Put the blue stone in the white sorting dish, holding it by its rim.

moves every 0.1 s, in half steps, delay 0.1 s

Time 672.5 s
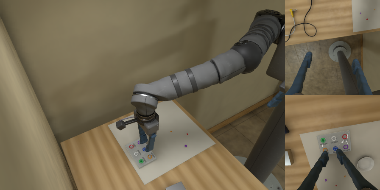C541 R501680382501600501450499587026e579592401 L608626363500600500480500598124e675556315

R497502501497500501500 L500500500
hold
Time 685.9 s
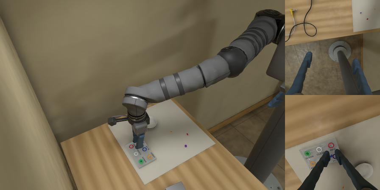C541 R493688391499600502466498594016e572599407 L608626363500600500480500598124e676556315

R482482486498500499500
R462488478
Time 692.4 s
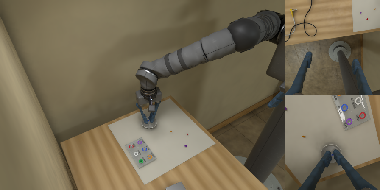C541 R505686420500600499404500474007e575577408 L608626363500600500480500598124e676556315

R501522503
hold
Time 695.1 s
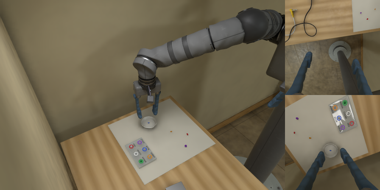C541 R503669415500600500404500474050e579569408 L608626363500600500480500598124e676556315

hold
hold
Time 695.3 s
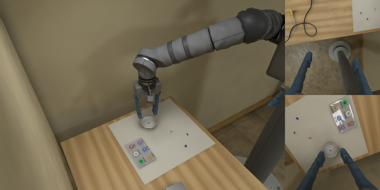C541 R503669415500600500404500474050e579569408 L608626363500600500480500598124e676556315

hold
hold
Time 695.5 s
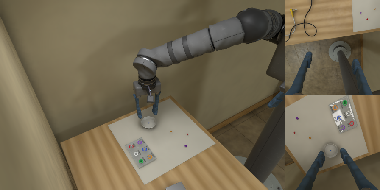C541 R503669415500600500404500474050e579569408 L608626363500600500480500598124e676556315

done
